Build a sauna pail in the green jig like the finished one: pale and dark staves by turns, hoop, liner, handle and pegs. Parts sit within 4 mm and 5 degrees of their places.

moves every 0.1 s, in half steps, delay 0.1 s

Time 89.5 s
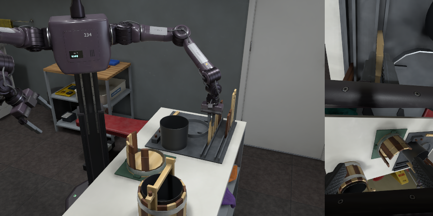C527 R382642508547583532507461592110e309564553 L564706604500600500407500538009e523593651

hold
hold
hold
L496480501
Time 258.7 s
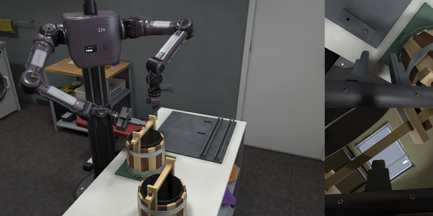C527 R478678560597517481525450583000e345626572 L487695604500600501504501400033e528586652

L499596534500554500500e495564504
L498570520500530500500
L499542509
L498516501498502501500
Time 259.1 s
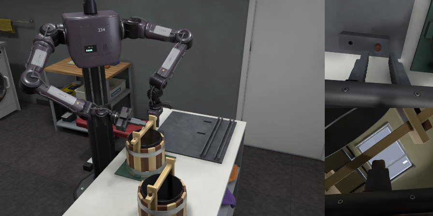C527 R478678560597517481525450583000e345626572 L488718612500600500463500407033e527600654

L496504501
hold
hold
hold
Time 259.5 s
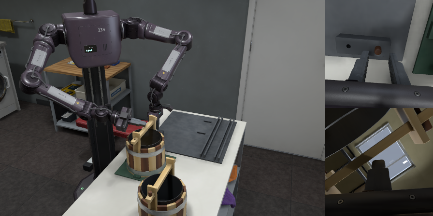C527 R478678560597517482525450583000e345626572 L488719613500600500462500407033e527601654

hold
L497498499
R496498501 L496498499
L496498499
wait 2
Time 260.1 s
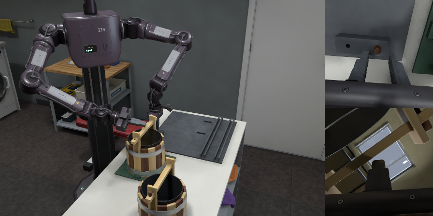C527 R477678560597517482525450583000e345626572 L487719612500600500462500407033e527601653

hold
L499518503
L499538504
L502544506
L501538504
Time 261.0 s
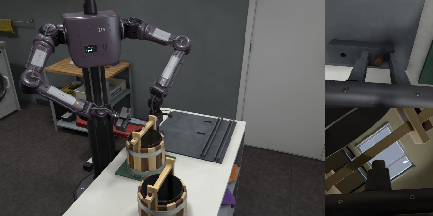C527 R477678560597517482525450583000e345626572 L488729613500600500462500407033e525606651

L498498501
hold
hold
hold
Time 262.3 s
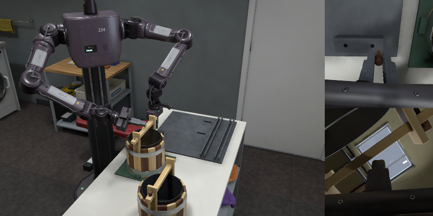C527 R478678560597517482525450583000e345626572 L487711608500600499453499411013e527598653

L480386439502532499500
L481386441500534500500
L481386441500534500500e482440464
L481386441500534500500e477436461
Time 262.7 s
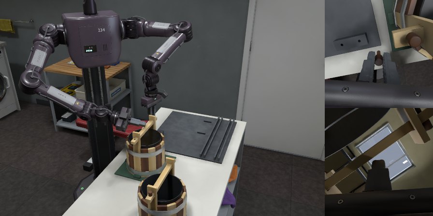C527 R477678559597517481525450583000e345626572 L483683593500600500431500428013e525583646

L480386439500536500500e468426460
L479392435500538500500e459418459
L476402421500542500500e445420449
L472418410500550500500e433440438
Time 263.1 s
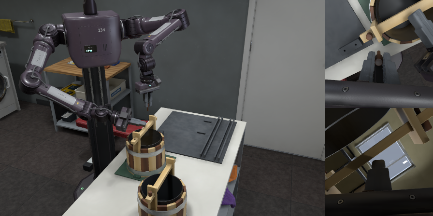C527 R477678560597517481525450583000e345626572 L478660578500600500412500452013e516566637

L468444397500558500500e423464426
L466470385500564500500
L464492379500568500500
L464510379497568499500
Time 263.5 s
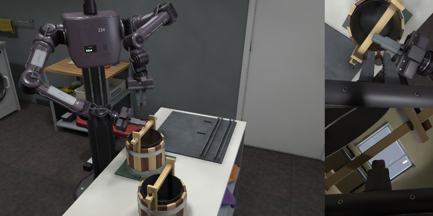C527 R477678559597517481525450583000e345626572 L471652553500600501400500497013e497561620

L468530389497564499500
L473546406498556501500
L484562444496536501500
L496570480496516499500
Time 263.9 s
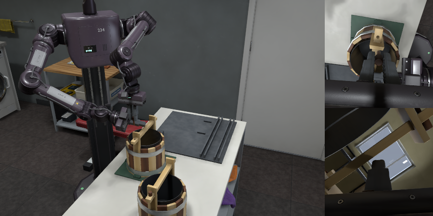C527 R477678559597517482525450583000e345626572 L465659533500600501406499535013e477568608

L508562504e492554488
L508540512e502546493
L506520511e499526496
hold
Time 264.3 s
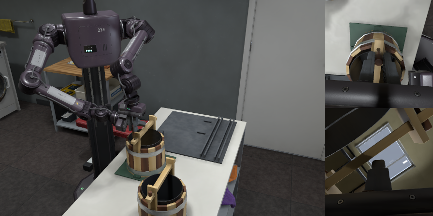C527 R477678560597517482525450583000e345626572 L466671532500600499408500538013e476578605

hold
hold
hold
hold
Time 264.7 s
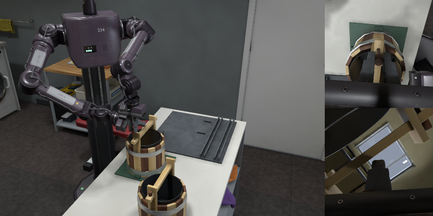C527 R477678559597517482525450583000e345626572 L465671532500600499408500538013e475578605

L503500508
L504500511
L503498509
hold
hold
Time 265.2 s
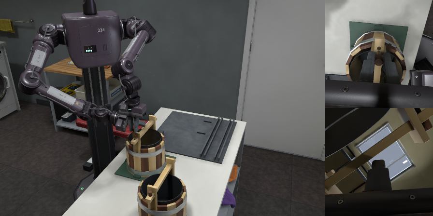C527 R477678559597517482525450583000e345626572 L466671533500600499408500538013e477578606

R499502503 L500510506
R499506503 L501520508
R501506502 L501520508
R501504504 L500514506
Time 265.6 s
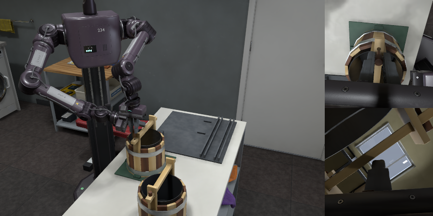C527 R477679559597517481525450583000e345627572 L466673533500600500408500538013e477579606

L499512504
L499512504
L501514504
L502522506
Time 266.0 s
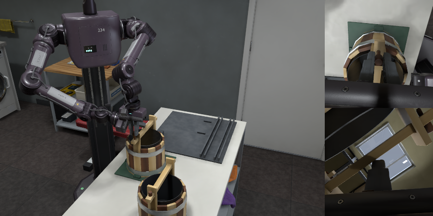C527 R477679559597517481525450583000e345627572 L466676533500600499407500538013e477581605

L502530506
L502536506e488540496
L501534504
L502530506
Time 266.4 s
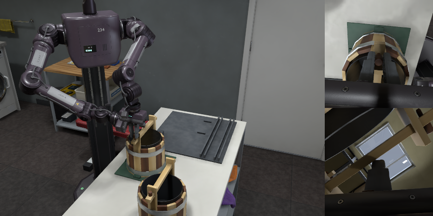C527 R477679560597517481525450583000e346627572 L466680533500600499407500538013e476584605

L502522506
hold
hold
hold
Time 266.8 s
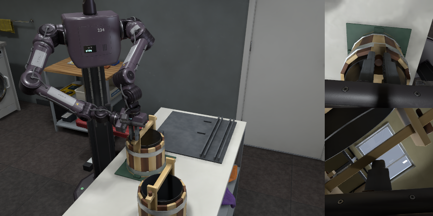C527 R477679560597517481525450583000e346627572 L466682533500600499407500538013e475587605

L502506506
L502500506500500500512
L502498506
hold
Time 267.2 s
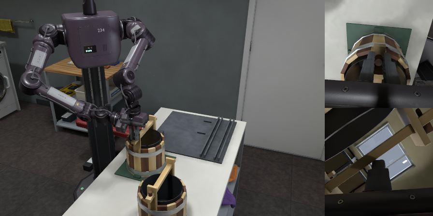C527 R477679560597517482524450583000e345627572 L466682533500600499407500538013e476586605

hold
hold
hold
R500498500 L499494504
R496482501 L499478504
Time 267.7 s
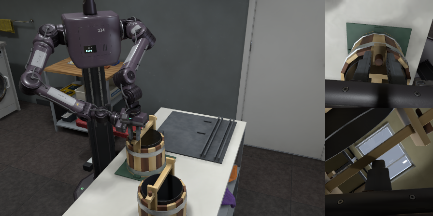C527 R477679560597517482524450583000e345627572 L466682533500600499407500538025e476586605

R491462503e488476489 L503456508
R465450503499500503500e463460485 L511436526500496500500
R440448503498496507540e438448485 L519428553502490499540
R425452495497492516540e424432487 L533434582502486499540
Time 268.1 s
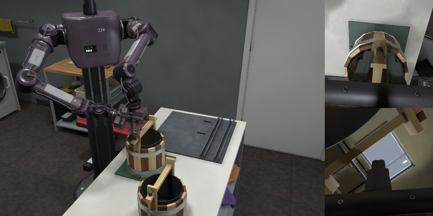C527 R472671559597519482525451583000e336619570 L468671536500600499407500536025e485576609

R420452486497490524540e422418492 L545446605500482500540
R416456475497486530540e426408499 L551458618501478502540
R413460467497480537540 L555468623501476502540e593468590
R411462460499474540540 L556474627502474499540e581468598
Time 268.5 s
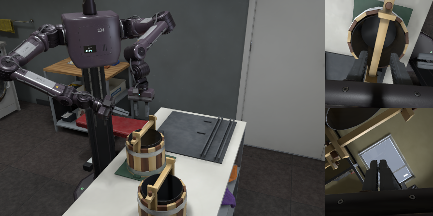C527 R456663556594533488527456586011e323605569 L476661555500600499403500524044e503569622

R408464457499472542540 L555478627502474499540e572482603
R404464452501470542540 L554478625503476501537e565496609
R405462453503468541540 L554480625503476501500e557504614
R405460453505466540540 L551482616502476499500e543504610
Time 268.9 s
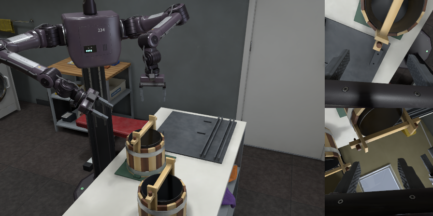C527 R433654546577563508519465592075e313584572 L489655585500600499400500503109e524565653

R405460455506464538528 L545484603502480499500e529504600
R410460458509464533500 L533490575503486501500e515506571
R417462460509466528500 L519494546503490501500
R437468468507476521500 L509498522
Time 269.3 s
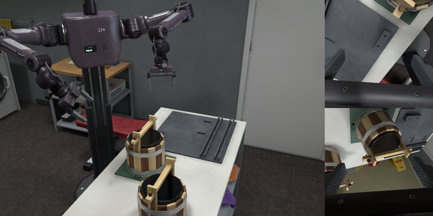C527 R415647538557578526506464593110e319573570 L497652604500600499400500491110e528566669

R460478480504484513500
R478490490503492508500
L497498503
hold
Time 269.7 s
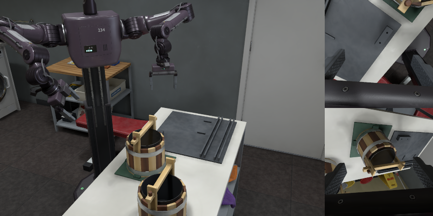C527 R406642532544582536498461592110e328565569 L499652606500600500401500489110e529567672

hold
hold
R499498503
L498500501
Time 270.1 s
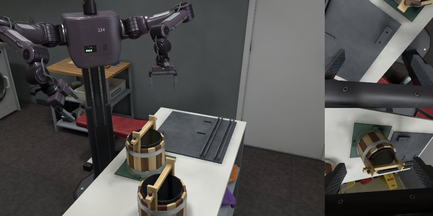C527 R406642532543583536498461592110e328565569 L499652606500600500401500489110e529567672

L497500499
L497498499
hold
hold
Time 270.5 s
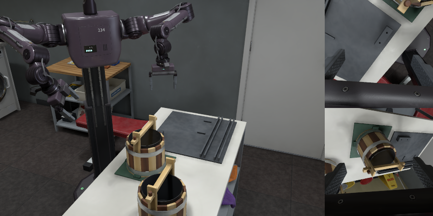C527 R406642532543583536498461592110e328565569 L499652605500600500401500489110e529567671

hold
hold
hold
hold
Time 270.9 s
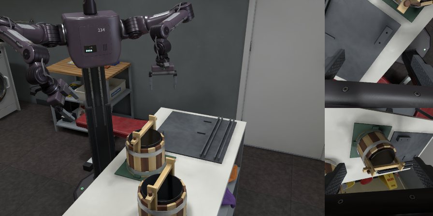C527 R406642532543583536498461592110e328565569 L499652605500600500401500489110e529567671

hold
hold
hold
hold
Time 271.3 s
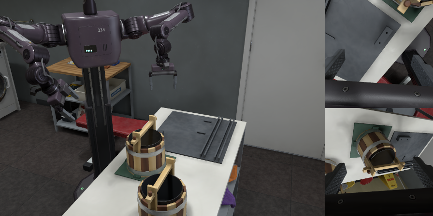C527 R406642532543583536498461592110e328565569 L499652605500600500401500489110e529567671

done
